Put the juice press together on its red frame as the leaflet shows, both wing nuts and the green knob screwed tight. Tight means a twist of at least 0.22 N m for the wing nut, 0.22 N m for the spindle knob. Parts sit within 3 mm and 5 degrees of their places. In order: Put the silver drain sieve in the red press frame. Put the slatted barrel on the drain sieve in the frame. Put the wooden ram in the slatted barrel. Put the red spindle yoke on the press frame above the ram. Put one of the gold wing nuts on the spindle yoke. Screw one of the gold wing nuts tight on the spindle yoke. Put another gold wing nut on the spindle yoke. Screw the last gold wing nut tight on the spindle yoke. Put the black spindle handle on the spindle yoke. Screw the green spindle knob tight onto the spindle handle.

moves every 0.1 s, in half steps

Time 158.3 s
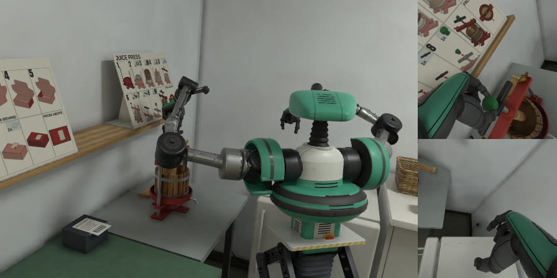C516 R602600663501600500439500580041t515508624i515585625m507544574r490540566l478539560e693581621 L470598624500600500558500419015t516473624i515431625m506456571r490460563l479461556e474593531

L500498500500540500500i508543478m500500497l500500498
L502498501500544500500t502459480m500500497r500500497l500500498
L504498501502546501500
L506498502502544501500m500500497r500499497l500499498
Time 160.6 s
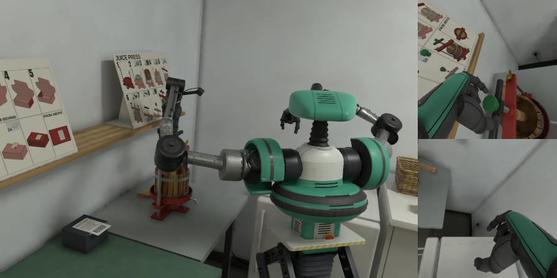C516 R602600662501600500439500580041t515508624i515585625m507544574r490540566l478539560e693581621 L470598624500600500518500402035t516487624i515419625m506457572r490460562l479460556e474595528

Lr500500502l501501504
Lt499499500m500500502r500500502l500500502
Lr500500502
L500498500t499500500r500500502l500500501
Lr500500502
L501490498
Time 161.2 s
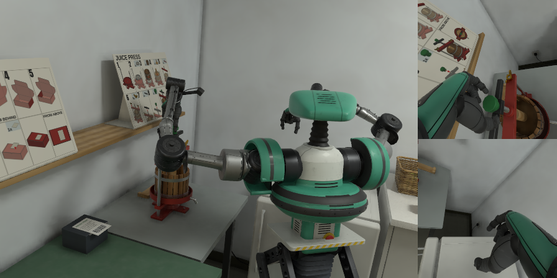C516 R602600662501600500439500580041t515508624i515585625m507544574r490540566l478539560e693581621 L470598624500600500518500402034t515487624i515419625m506457574r490460565l479461560e474595528

L501466498
L503444499
L509438499
L523450495
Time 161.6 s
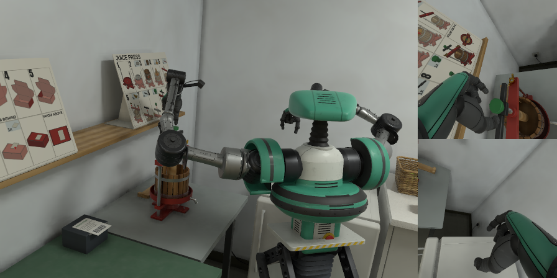C516 R602600662501600500439500580041t515508624i515585625m507544574r490540566l478539560e693581621 L470589623500600500518500402034t515487624i515420625m506457574r490460566l479461560e474591531

L545476490
L569504483
L590532475
L607550470
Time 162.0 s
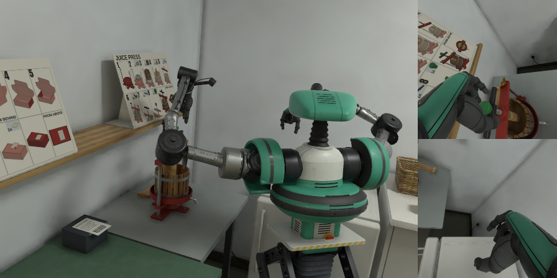C516 R602600662501600500439500580041t515508624i515585625m507544574r490540566l478539560e693581621 L483588620499600500518500402034t515487624i515420625m506457574r490460566l479461560e474591530

L614560466
L614564461
L612564461499500497500
L605560463499498497500
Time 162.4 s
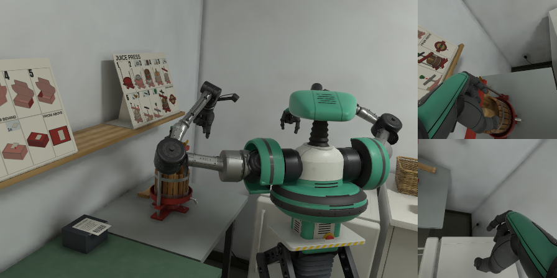C516 R602600662501600500439500580041t515508624i515585625m507544574r490540566l478539560e693581621 L506601612499600501518501402034t515487624i515420625m506457574r490460566l479461560e474596524

L588550470
L564536477499498497500
L535518488
hold
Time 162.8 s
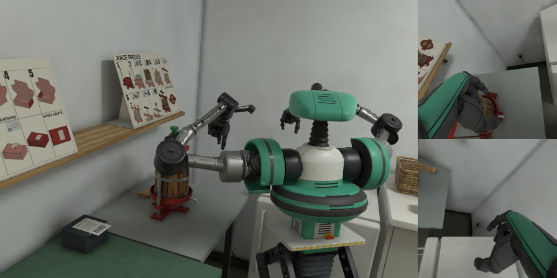C516 R602600662501600500439500580041t515508624i515585625m507544574r490540566l478539560e693581621 L520609607500600500520500402034t515487624i515420625m506457574r490460566l479461560e474597524

hold
hold
hold
hold
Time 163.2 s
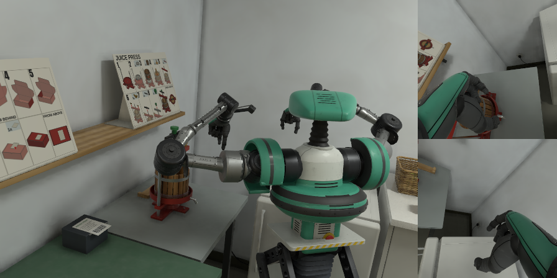C516 R602600662501600500439500580041t515508624i515585625m507544574r490540566l478539560e693581621 L520609607500600500520500402034t515487624i515420625m506457574r490460566l479461560e474597524

hold
hold
hold
hold
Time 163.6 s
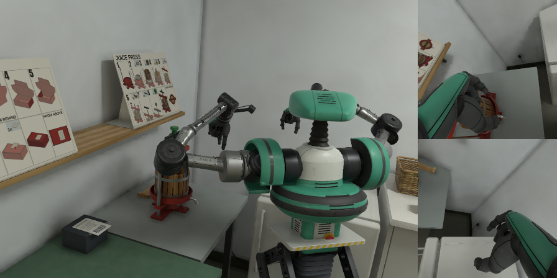C516 R602600662501600500439500580041t515508624i515585625m507544574r490540566l478539560e693581621 L520609607500600500520500402034t515487624i515420625m506457574r490460566l479461560e474597524

hold
hold
hold
hold
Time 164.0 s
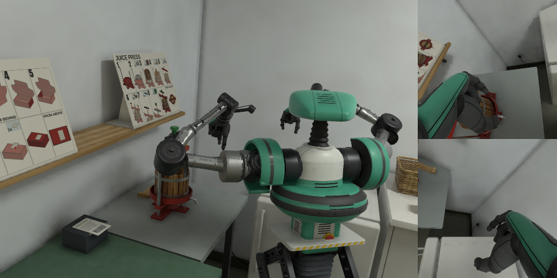C516 R602600662501600500439500580041t515508624i515585625m507544574r490540566l478539560e693581621 L520609607500600500520500402034t515487624i515420625m506457574r490460566l479461560e474597524

done
